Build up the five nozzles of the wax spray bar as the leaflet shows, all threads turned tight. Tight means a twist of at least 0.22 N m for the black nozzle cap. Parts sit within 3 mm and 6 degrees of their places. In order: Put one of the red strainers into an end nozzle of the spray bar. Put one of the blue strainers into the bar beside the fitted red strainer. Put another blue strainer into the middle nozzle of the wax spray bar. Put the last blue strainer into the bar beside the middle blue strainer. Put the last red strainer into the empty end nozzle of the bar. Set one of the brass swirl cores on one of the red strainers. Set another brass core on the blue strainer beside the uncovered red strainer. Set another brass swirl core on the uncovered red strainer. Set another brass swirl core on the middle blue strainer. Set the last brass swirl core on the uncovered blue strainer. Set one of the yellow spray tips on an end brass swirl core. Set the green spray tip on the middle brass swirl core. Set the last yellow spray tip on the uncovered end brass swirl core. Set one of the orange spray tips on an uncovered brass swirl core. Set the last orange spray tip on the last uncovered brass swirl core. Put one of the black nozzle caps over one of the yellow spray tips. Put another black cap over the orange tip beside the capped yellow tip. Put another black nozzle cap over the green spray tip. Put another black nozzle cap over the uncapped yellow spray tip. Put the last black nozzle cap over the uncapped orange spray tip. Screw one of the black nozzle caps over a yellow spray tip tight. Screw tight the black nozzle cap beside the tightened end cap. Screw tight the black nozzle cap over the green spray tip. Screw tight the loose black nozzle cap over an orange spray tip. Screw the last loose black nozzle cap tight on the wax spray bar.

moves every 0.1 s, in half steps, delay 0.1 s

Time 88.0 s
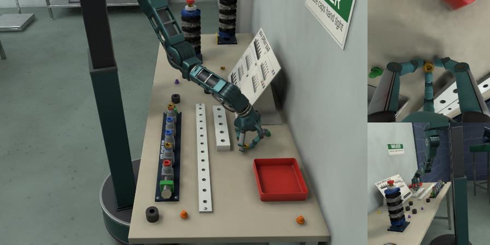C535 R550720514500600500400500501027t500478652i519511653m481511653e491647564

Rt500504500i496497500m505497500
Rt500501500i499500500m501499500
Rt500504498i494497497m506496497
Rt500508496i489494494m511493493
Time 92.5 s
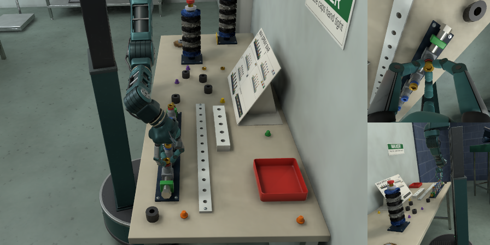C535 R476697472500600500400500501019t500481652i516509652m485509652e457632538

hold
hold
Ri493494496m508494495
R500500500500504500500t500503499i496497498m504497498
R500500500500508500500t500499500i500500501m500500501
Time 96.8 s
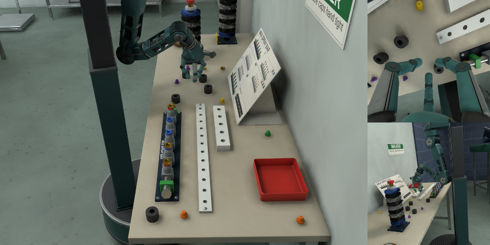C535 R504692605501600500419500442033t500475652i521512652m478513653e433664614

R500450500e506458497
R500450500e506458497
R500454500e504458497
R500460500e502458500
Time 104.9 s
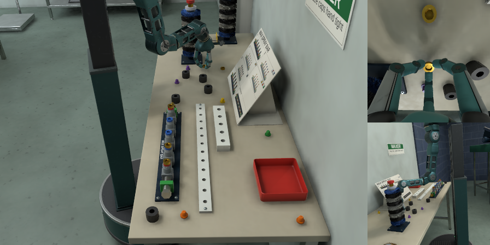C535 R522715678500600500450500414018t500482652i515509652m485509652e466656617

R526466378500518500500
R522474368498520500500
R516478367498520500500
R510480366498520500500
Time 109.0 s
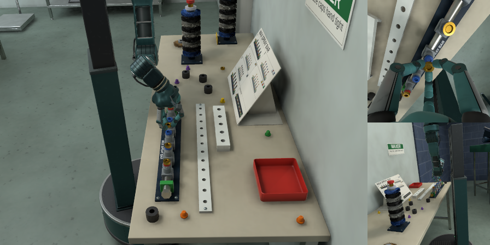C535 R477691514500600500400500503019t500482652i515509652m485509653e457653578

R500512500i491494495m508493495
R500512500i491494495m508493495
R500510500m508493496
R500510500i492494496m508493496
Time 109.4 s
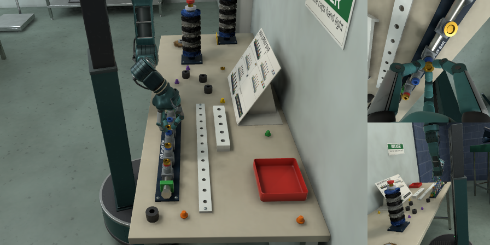C535 R477694514500600500400500503019t500482652i515509652m485509652e457653578

R500512500m508493496
R500512500m508493496
R500512500m508493496
R500510500m508493496
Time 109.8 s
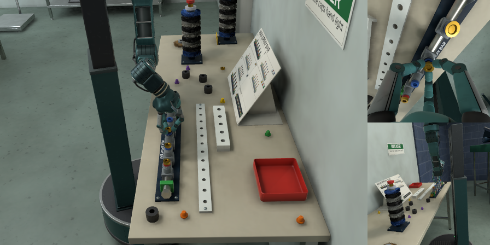C535 R477696514500600500400500503019t500482652i515509652m485509653e457653579

Ri491494495m508493495
R500502502i491494495m508493495
Rm508493496
Ri492494496m508493496
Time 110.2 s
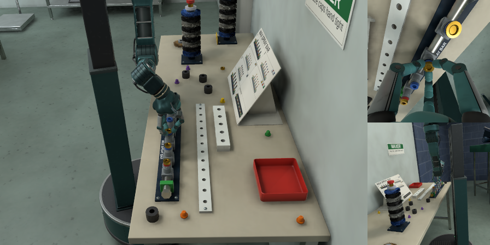C535 R477698514500600500400500503019t500482652i515509652m485509652e457653579

R500500500t500505498i494496497m506495497
R500500500500504500500t500501499i498499499m502498499
R500500500500508500500t500499500i501500500m499500500
Rt500499500i501501500m499501500
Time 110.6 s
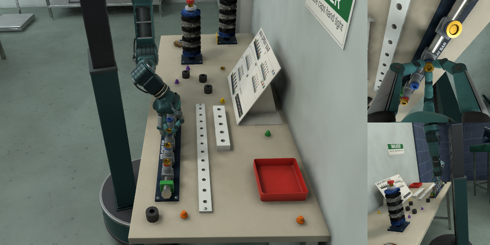C535 R477698514500600500400500504020t500482652i516509652m484509653e457653580

Rt500498500i501501500m498501500
Rt500498500i502501500m498501500
R500498500t500495500i504502500m495503500
R500484500i504502500
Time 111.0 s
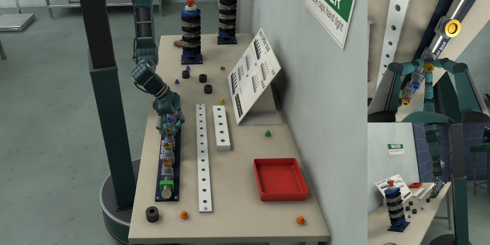C535 R477698514500600500400500507025t500479652i518510652m482510653e457653580

R503470504i503502500
R507458519500496500500
R517458542500492500500t500499500
R531468574500486500500
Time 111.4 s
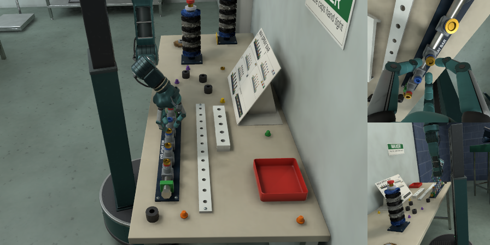C535 R478691517500600500400500505033t500475652i521512652m478513653e457653580

R541484600500484500500
R546500618500482500500
R549508620500480500500
R549512620502480500500
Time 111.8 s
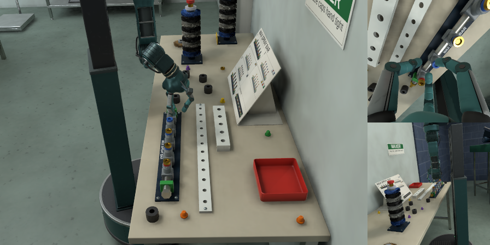C535 R487689537500600499400500493034t500475652i522512652m478513653e458657594

R549514620502480500500
R547514620502482500500
R546512618502482500500
R549512620502480500500
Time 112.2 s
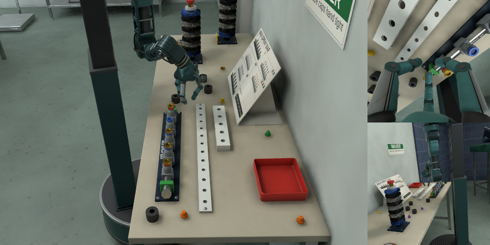C535 R497691562499600499402499480034t500475652i522512652m478513653e453657612

R549514620502480498500
R549514620502482498500
R549514620502482498500
R551512619502480498500
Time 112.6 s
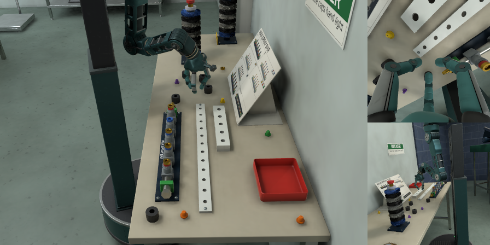C535 R506694586499600499406499467034t500475652i522512652m478513653e441655619

R551512619502480498500
R551514619502480500500
R551514621502482500500
R553514621502482498500
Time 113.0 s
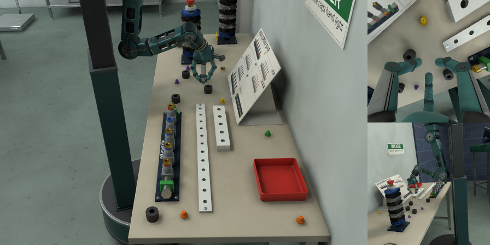C535 R516697610499600499412499453034t500475652i522512652m478513653e437655609

R553512621502482498500
R553512621502480500500
R553512621502480500500
R551514621502480500500
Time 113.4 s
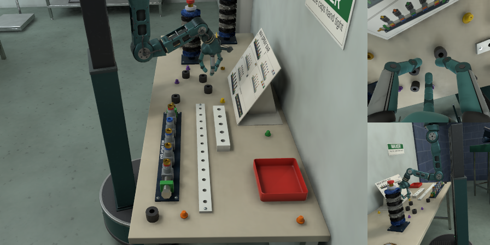C535 R527699635499600499419499442034t500475652i522512652m478513653e449657605

R551514623502482500500
R551512621502482500500
R551514619502482500500
R549520611502482500500
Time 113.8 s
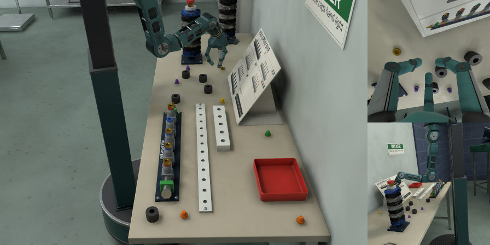C535 R537702660500600499427499431034t500475652i522512652m478513653e466657613

R543526598502484500500
R533532574502488500500
R523536549502490498500
R512532524
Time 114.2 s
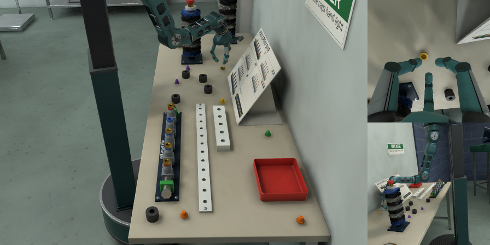C535 R544708678499600499435499424034t500475652i522512652m478513653e479652624

R505524507
hold
R502504498
hold
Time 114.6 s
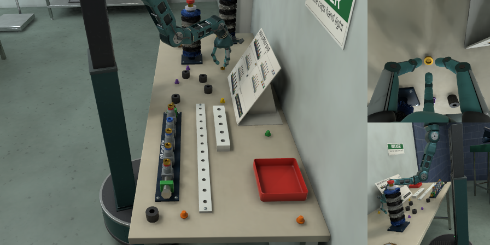C535 R545712680500600500436500423034t500475652i522512652m478513653e481651626

hold
R500510500
R500520500
R500530498
R500532500
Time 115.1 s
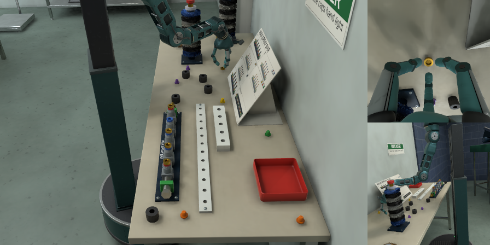C535 R545714680500600500436500423034t500475652i522512652m478513653e482651626

R500526500
R500516500
R500506500
hold
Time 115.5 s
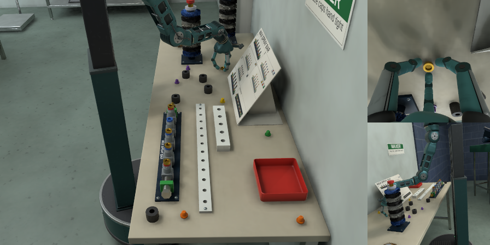C535 R545720680500600500436500423034t500475652i522512652m478513653e482651627

hold
Rt500505500i496498500m505497500
hold
Rt500505500i496498500m505497500
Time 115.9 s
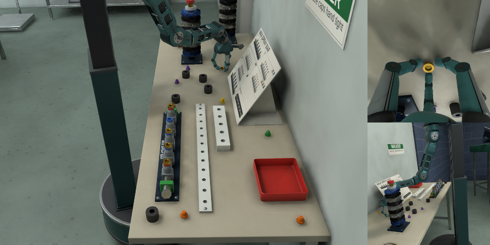C535 R545720680500600500436500423029t500477652i520512652m480512653e482651627

Rt500505500i496497500m505497500
Rt500505500i496498500m505497500
Rt500499500i496497500m501499499
Rt500503498i495497497m506497497
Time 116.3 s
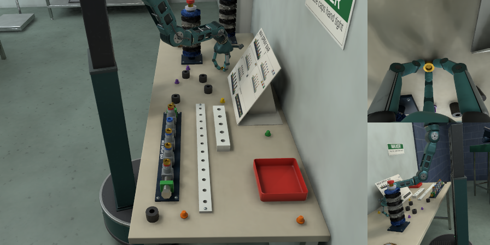C535 R545720680500600500436500423021t500481653i517510653m484509654e482651627

Rt500508496i490494494m511494494
Rt500512494i487492492m515491492
Ri488493493
R500492500t500511495
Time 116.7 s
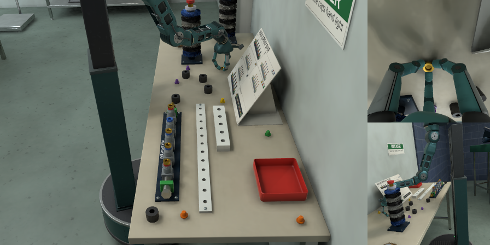C535 R545720680500600500436500423019t500482652i515509652m485509652e482651627

R500478498t500510496
R493462481500498500500
R480450455500496502500
R463448423500494502500
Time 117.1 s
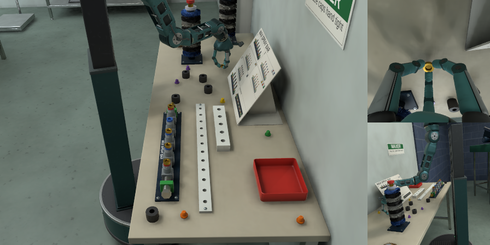C535 R544715677500600500437500423019t500482652i515509652m485509652e481651626

R453454401500494500500
R446466385
R445472382
R445476382498502502500
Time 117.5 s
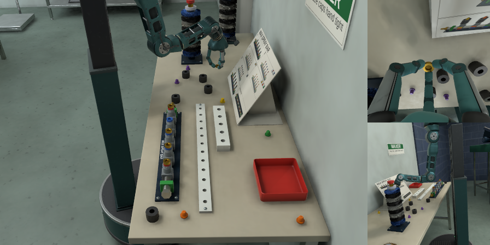C535 R535706657501600501439501421019t500482652i515509652m485509652e468656614

R445478380498504502500
R445480380498508500500
R445478380498512500500
R445478382498518500500
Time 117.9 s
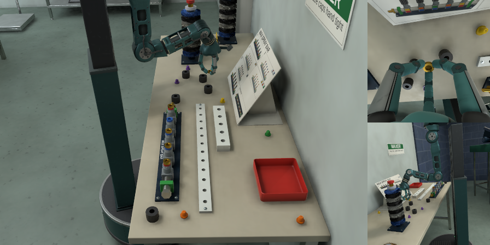C535 R523701633501600501436501423019t500482652i515509652m485509652e451657605

R445478382498524502500
R445478382498530502500
R445478380498536502500
R445480380498542500500i489493494m513491492
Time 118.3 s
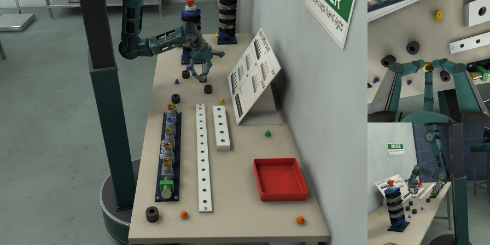C535 R512696609500600501423501436019t500482652i515509652m485509652e437655610

R445480380498546500500i489493494m513491492
R445478380498550502500i489493494m513491492
R445478378498552502500i489493494m513491493
R447478377498550502500i489493494m513491493
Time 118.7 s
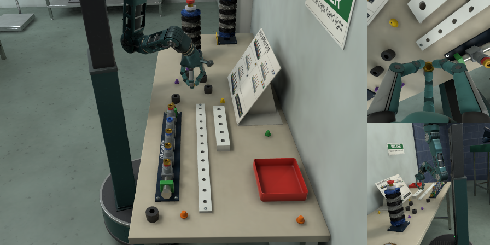C535 R500691585501600501407501464019t500482652i515509652m485509652e439654622

R447478377498548502500i489493494m513491493
R444478376498544502500i489493494m513491492
R444478376498538502500i489493494m513491492
R445482382498530502500i489493494m513491492
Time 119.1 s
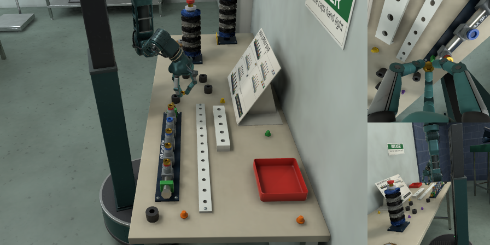C535 R489686560501600501400501495019t500482652i515509652m485509652e451657618

R449490389498524502500i489492494m512491493
R458502406498518502500i489492494m512491493
R468516428498512502500i489492494m512491493
R480524455i489492494m512490493
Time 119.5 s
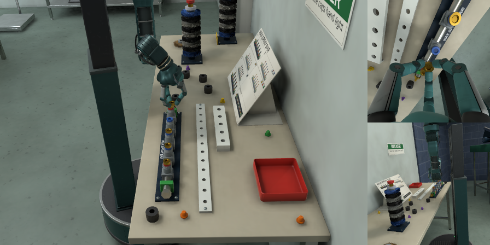C535 R480685540500600501401500510019t500482652i515509652m485509652e456657601

R490526479i489492494m512490493
R497518496i489492494m512490493
R500510502i489492494m512490493
Ri489492494m512490493
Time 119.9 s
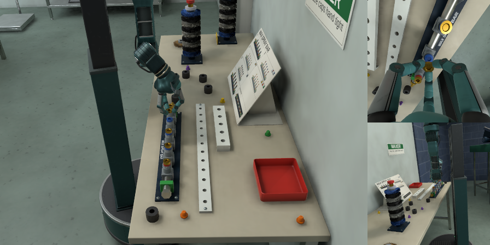C535 R478690536500600500401500512019t500482652i515509652m485509652e456657598

Ri489492494m512490493
Ri489492494m512490493
Ri489492494m512490493
Ri489492494m512490493
Ri489492494m512490493
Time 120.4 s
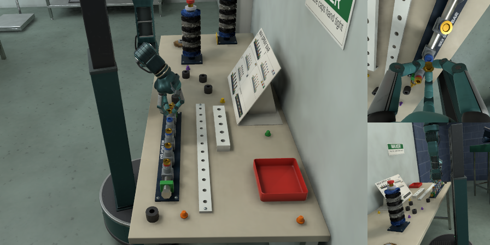C535 R478690536500600500401500512019t500482652i515509652m485509652e456657599

Rt500511495i489492494m512490493
R500502500i489492494m512490493
R498506498i489492494m512490493
R498510498i489492494m512490493
R498512500i489492494m512490493
R500512500i489492494m512490493
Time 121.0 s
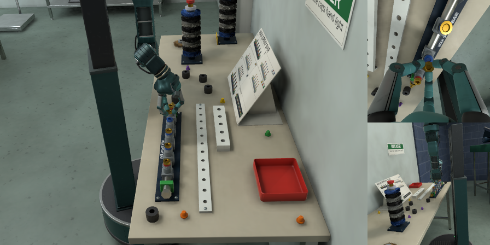C535 R477691535500600500401500512019t500482652i515509652m485509652e456657599

R500512500i489492494m512490493
R500512500i489492494m512490493
R500512500i489492494m512490493
R500512500i489492494m512490493
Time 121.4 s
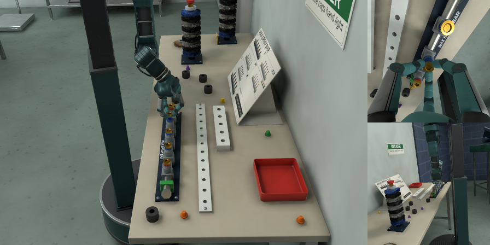C535 R477694535500600500401500512019t500482652i515509652m485509652e456657600

R500510500i489492494m512489493
R500510500i489492494m512489493
R500512500i489492494m512489493
R500512502i489492494m512489493
